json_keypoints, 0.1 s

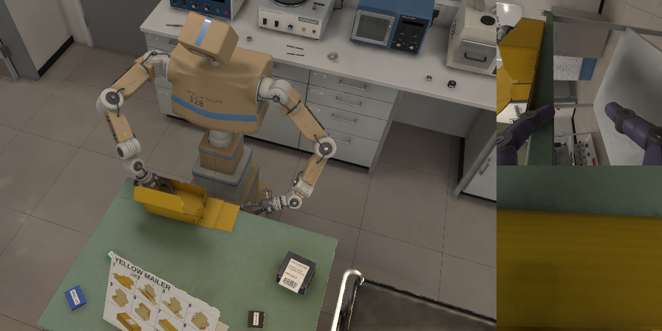R 452 -76 878, -3 47 -88, -100 -6 1, 76, tips 0 -47 146, 0 46 146. L 364 236 809, 42 -88 -22, -21 15 -97, 55, tips 0 37 146, 0 -35 146. Base. Camera 1348 584 2506, -58 -19 -79, -32 95 1
{"right": {"points": [456.1, -133.3, 983.9, 499.8, -73.8, 877.9, 404.1, -79.2, 878.7], "thumb": [0.0, -46.5, 145.8], "index": [0.0, 45.9, 146.5]}, "left": {"points": [312.9, 341.3, 836.3, 355.8, 241.4, 773.3, 371.6, 230.6, 845.3], "thumb": [0.0, 36.6, 146.4], "index": [0.0, -34.6, 146.4]}, "base": [0.0, 0.0, 0.000]}

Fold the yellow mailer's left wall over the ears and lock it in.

{"right": {"points": [454.6, -132.9, 974.2, 501.3, -74.2, 867.9, 401.0, -79.5, 868.4], "thumb": [0.0, -51.4, 146.0], "index": [0.0, 46.0, 148.4]}, "left": {"points": [318.8, 331.0, 856.9, 358.5, 232.8, 788.3, 376.1, 218.7, 862.6], "thumb": [0.0, 37.6, 146.4], "index": [0.0, -36.7, 146.5]}}
